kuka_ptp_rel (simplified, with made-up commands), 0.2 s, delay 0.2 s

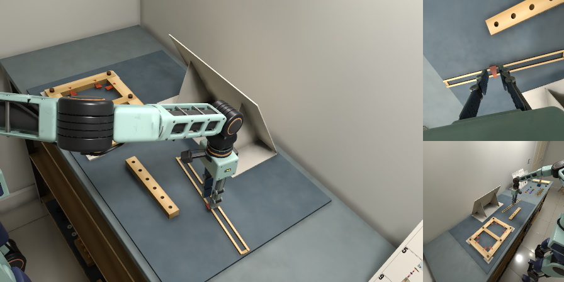R joints 62 74 60 77 115 -66 -167, 549 -293 61, 0 1 -100, 14 99 1, 31. Torso joints 455. Base. Camera 11 -841 974, 50 54 -68, 79 -61 10

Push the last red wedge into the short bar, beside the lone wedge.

PTP_REL {A1 -0.15, A2 0.13, A3 -0.06, A4 -0.19, A5 -0.04, A6 0.03, A7 0.00}
